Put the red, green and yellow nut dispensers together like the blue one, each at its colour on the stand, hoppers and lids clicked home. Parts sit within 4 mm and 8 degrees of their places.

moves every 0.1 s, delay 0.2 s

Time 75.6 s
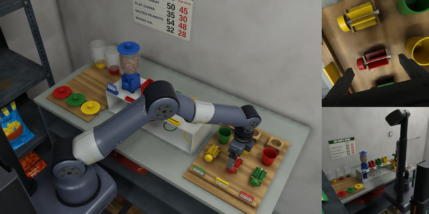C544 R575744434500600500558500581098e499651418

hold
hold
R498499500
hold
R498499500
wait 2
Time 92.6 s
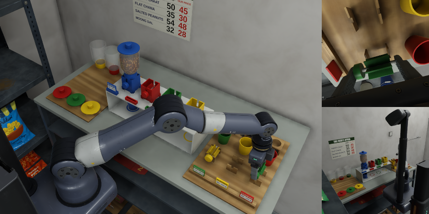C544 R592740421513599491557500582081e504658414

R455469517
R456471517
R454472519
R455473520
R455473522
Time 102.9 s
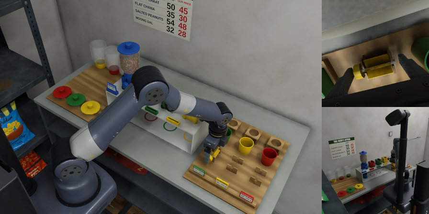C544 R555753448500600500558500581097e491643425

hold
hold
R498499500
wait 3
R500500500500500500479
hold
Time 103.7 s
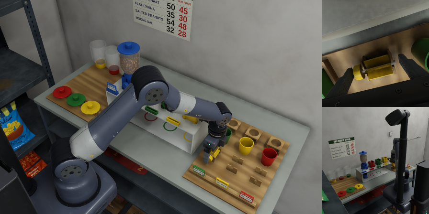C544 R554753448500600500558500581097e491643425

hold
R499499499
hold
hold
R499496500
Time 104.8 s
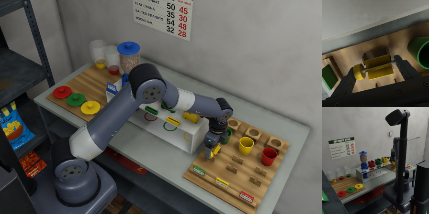C544 R554746448500600500558500581081e488640424

R492449511
R490451513
R488452516
R485453519
R482456522
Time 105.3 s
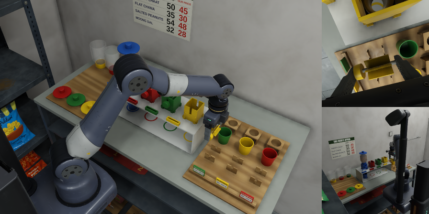C544 R551722453500600500558499581081e478630423

R479463525
R476472528
R475484529
R476498527500500500500
R481509521
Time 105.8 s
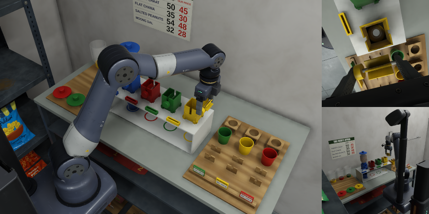C544 R541700466500600500558500581081e468624426

R489514511
R495512503
R498507500
hold
hold
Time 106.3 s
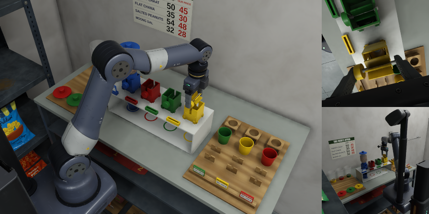C544 R533704476500600500558500581081e465624429

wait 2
R501501498499500501500
R501503497498499501500
R500505498
R499505499
R500505499
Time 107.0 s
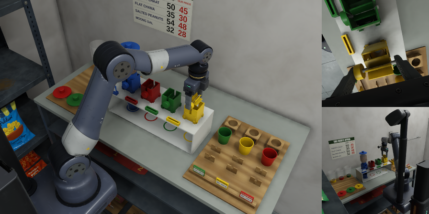C544 R533705475499600499558502582081e466625430

R500504499
R499504499
R499505499
R500505499
R500505499
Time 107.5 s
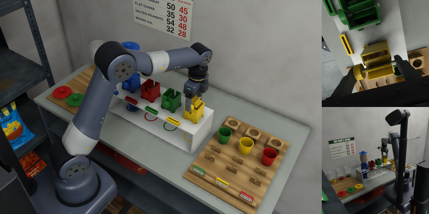C544 R533708475499600498557502582081e467625430

R499505499
R499505499
R500505500
R500505500
R499504499
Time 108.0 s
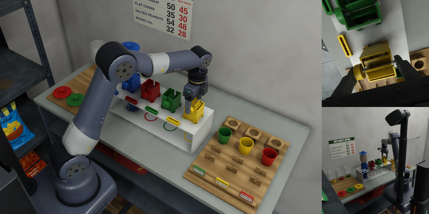C544 R533711475499600498557502582081e467626430

R499504499
R499505499
R500505499
R500504499
R500505499
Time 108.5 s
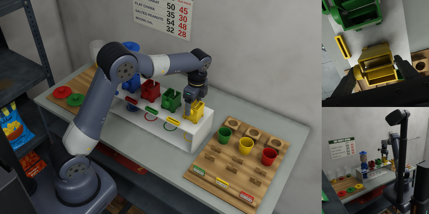C544 R533714475499600498557502582081e468626431

R499505499
R499505499
R499504500
R500504500
hold
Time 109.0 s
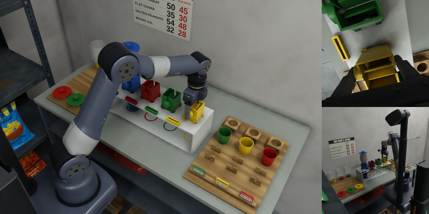C544 R533717475499600498557502582081e469627431

hold
hold
R499500499500500500519
hold
hold
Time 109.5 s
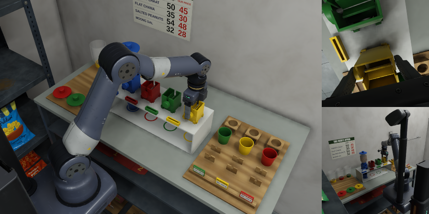C544 R533718475499600499557501582081e469627432

R500500499
R500498499
R500491499
R500483499
R501475497500501500500
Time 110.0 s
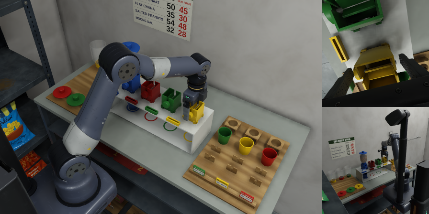C544 R533718475499600499557502582100e469627432

R504471492500502500500
R511474481501506500500
R518482471502510500500
R521490468502514500500
R520497468502517500500
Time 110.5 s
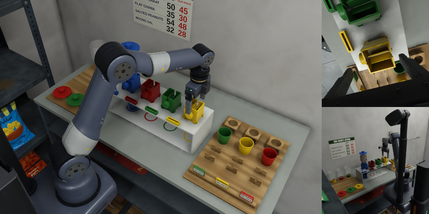C544 R536706471499600499561501579100e467625428

R519503469503518500500
R518506469503518500500
R517508470503519501500
R517509471502519500500
R517510471502518500500
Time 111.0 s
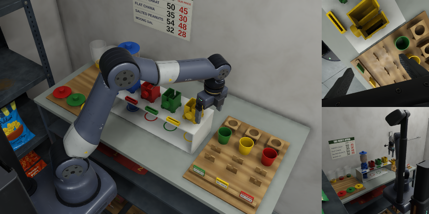C544 R547705454499600504582498557100e471625420

R516511471503518500500
R516512471503518500500
R516512471502519500500
R516513473502518500500
R515514472503518500500
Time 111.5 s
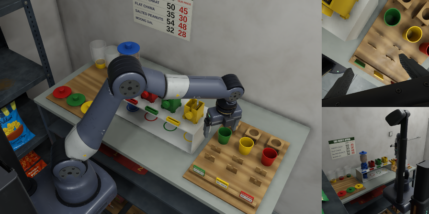C544 R556711438501600510597497525100e477627414

R515515471503519500500
R514515472502518500500
R515515473502518500500
R514515473503518500500
R515516473503518500500
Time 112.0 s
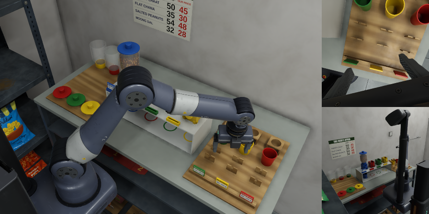C544 R564719423505599514599497490100e483631407

R515517472502519500500
R515518472502519500500
R515520471502518500500
R516524470502514500500
R515526473502510500500
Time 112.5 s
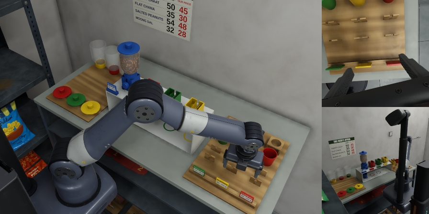C544 R573728408509598516590499457100e490637400

R510524482501506499500
R504518492
R500510498
hold
hold
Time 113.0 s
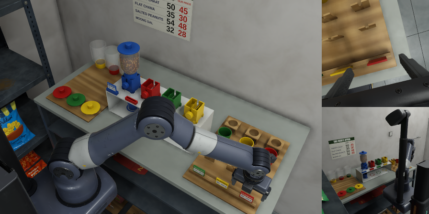C544 R579741396512598517582500442100e497645394

hold
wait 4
R500503501500500500466
R500509501
R501515501
R501517501500499500500
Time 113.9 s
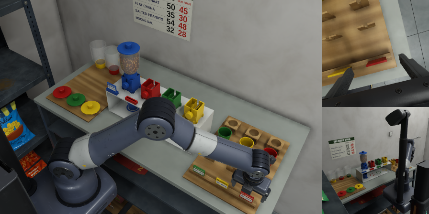C544 R579743396512598517582500442096e497646394

R500516501
R499511500
R499506500
hold
hold
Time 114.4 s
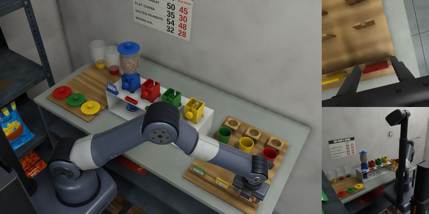C544 R580751397512598517582500443066e500650394

hold
R499499500500500500478
hold
hold
hold
hold
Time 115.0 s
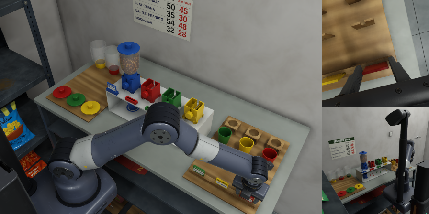C544 R580751397512598517582500443053e500650394

hold
R499495500
R499488500
R495480503
R489475509
R479473518
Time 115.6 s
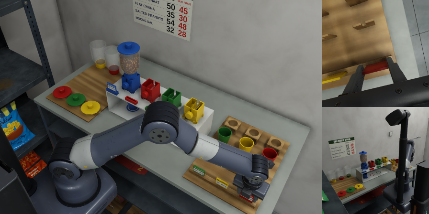C544 R580748397512598517582500443049e500649394

R470474526
R465475532
R462478535
R461481534
R460481534
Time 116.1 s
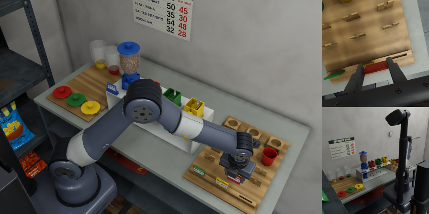C544 R566735410512598517582500443049e488635400

R461482534
R460483535
R461485535
R460485536
R461486535
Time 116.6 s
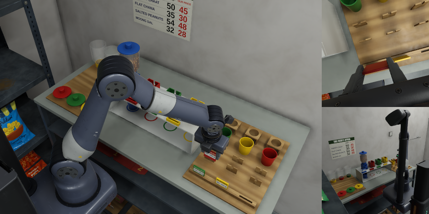C544 R545725429512598517582500443049e470622407

R461487535500501500500
R460487535
R460487535
R460488536
R460489536
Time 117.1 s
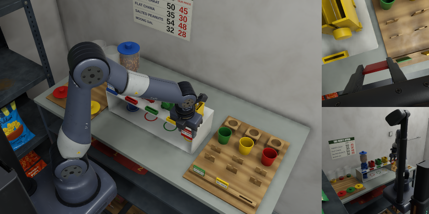C544 R524718448513598517581499442049e452615412

R461490535
R460490536
R460491536
R460492536
R460493536
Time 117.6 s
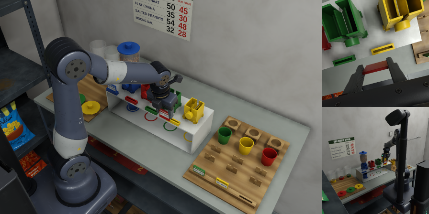C544 R502712468512598517581499442049e439612413

R460494537
R461496536
R461499536
R463502534
R469506529
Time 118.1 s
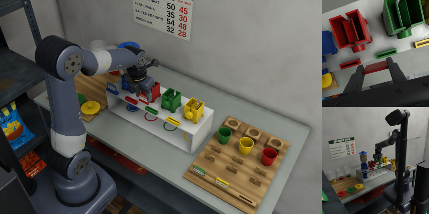C544 R480709489512598517581500442049e434611415

R478511521
R489514511
R496511503
R499505500
R500501499
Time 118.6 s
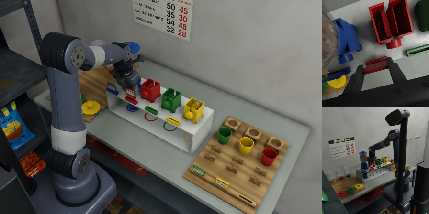C544 R468715500512598517582500442049e434613423

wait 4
R501500498
R502500498
hold
hold
hold
